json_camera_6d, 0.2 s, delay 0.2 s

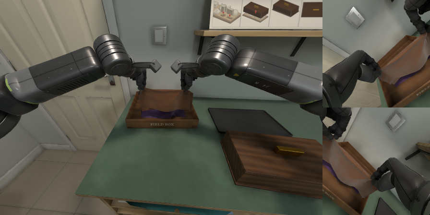R 105 -91 482, 0 59 81, -23 -78 58, 0, tips 15 34 124, 23 45 124, 6 43 124, -10 43 56, -22 42 51. L -85 -93 481, -1 58 81, -18 80 -57, 0, tips 20 -39 123, 20 -53 126, 5 -36 119, -10 -43 56, -22 -42 51. Base. Head 0 26. Camera 412, 0 -81 -59
{"right": {"position": [0.105, -0.091, 0.482], "rotation": [-0.974, 0.181, -0.134, -0.225, -0.785, 0.577], "gripper": 0.000, "thumb": [0.015, 0.034, 0.124], "index": [0.023, 0.045, 0.124], "middle": [0.006, 0.043, 0.124], "ring": [-0.010, 0.043, 0.056], "little": [-0.022, 0.042, 0.051]}, "left": {"position": [-0.085, -0.093, 0.481], "rotation": [0.983, 0.154, -0.102, -0.185, 0.797, -0.574], "gripper": 0.000, "thumb": [0.020, -0.039, 0.123], "index": [0.020, -0.053, 0.126], "middle": [0.005, -0.036, 0.119], "ring": [-0.010, -0.043, 0.056], "little": [-0.022, -0.042, 0.051]}, "base": [0.000, 0.000, 0.000], "head": [0.001, 0.449]}

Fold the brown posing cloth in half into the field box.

{"right": {"position": [0.107, -0.091, 0.483], "rotation": [-0.974, 0.180, -0.136, -0.225, -0.785, 0.577], "gripper": 0.000, "thumb": [0.019, 0.063, 0.111], "index": [0.019, 0.033, 0.118], "middle": [0.004, 0.032, 0.117], "ring": [-0.011, 0.043, 0.056], "little": [-0.021, 0.042, 0.051]}, "left": {"position": [-0.083, -0.093, 0.482], "rotation": [0.983, 0.156, -0.100, -0.185, 0.797, -0.575], "gripper": 0.000, "thumb": [0.019, -0.064, 0.111], "index": [0.020, -0.036, 0.119], "middle": [0.004, -0.033, 0.117], "ring": [-0.010, -0.044, 0.055], "little": [-0.022, -0.042, 0.051]}, "base": [0.000, 0.000, 0.000], "head": [0.002, 0.449]}
